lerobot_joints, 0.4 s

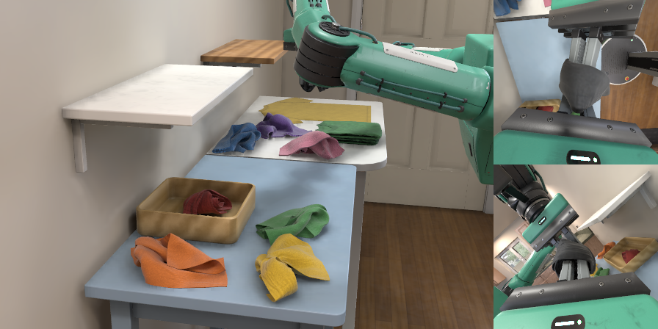R joints 82 61 -84 125 24 13 95, 519 -70 1099, 25 96 13, 84 -15 -52, 8. L joints 104 14 -78 92 106 -101 -22, 525 -42 1083, -2 -8 -100, -97 25 0, 15. Torso joints 536. Base. Camera 376 1408 1328, 19 -93 -31, -98 -21 1
{"right_j1.pos": 81.8, "right_j2.pos": 61.0, "right_j3.pos": -84.0, "right_j4.pos": 124.7, "right_j5.pos": 23.5, "right_j6.pos": 13.3, "right_j7.pos": 94.9, "right_grip.pos": 7, "left_j1.pos": 103.6, "left_j2.pos": 13.6, "left_j3.pos": -77.5, "left_j4.pos": 91.8, "left_j5.pos": 105.6, "left_j6.pos": -100.6, "left_j7.pos": -22.4, "left_grip.pos": 13, "t1.pos": 536.3, "forward.pos": 0.0, "left.pos": 0.0, "turn_left.pos": 0.0}

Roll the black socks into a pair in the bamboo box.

{"right_j1.pos": 81.8, "right_j2.pos": 60.8, "right_j3.pos": -84.0, "right_j4.pos": 124.8, "right_j5.pos": 23.5, "right_j6.pos": 13.2, "right_j7.pos": 94.9, "right_grip.pos": 8, "left_j1.pos": 103.5, "left_j2.pos": 13.7, "left_j3.pos": -77.4, "left_j4.pos": 91.9, "left_j5.pos": 105.5, "left_j6.pos": -100.3, "left_j7.pos": -22.4, "left_grip.pos": 7, "t1.pos": 536.3, "forward.pos": 0.0, "left.pos": 0.0, "turn_left.pos": 0.0}
